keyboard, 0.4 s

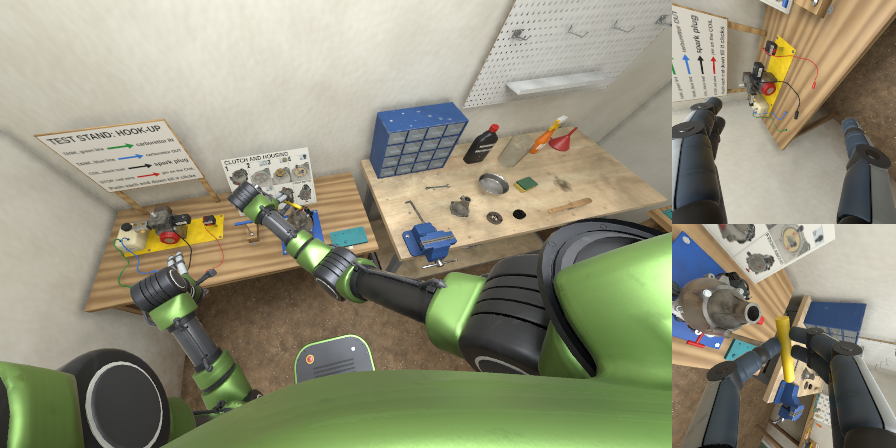R -184 694 524, 41 58 70, 28 -81 51, 7, tips 0 -11 144, 12 13 146, -12 13 146. L -457 687 236, -46 65 61, 39 76 -51, 126, tips 0 75 145, 12 -74 147, -12 -74 147. Base. Head -12 58. Camera 1834, 0 85 53, 100 0 0

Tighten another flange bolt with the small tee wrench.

R> d1 r1 w2 e10 x7 thumb 0 0 1 middle 0 -1 -1
